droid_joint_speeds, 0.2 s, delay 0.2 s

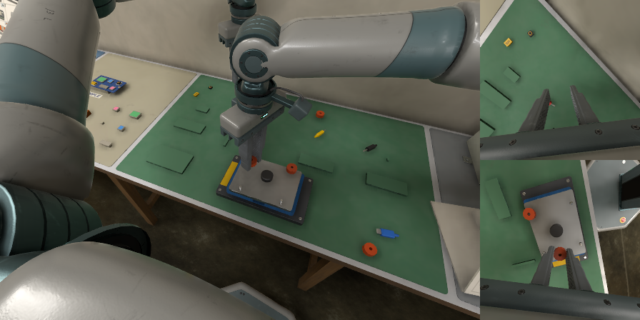R joints 102 -6 -93 103 100 -83 -145, 416 171 97, 1 0 -100, -96 28 -1, 25. L joints 109 42 -115 79 106 -81 -88, 698 347 106, 0 0 -100, 86 -51 0, 43. Torso joints 577. Base. Camera 122 39 513, 54 30 -79, 48 -88 0

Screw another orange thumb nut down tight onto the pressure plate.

[-0.04, -0.07, -0.07, 0.11, -0.12, 0.04, -0.18, 0.85, 0.00, 0.00, 0.00, 0.00, 0.00, 0.00, 0.00, 0.66, 0.001, 0.000, 0.000, 0.00]
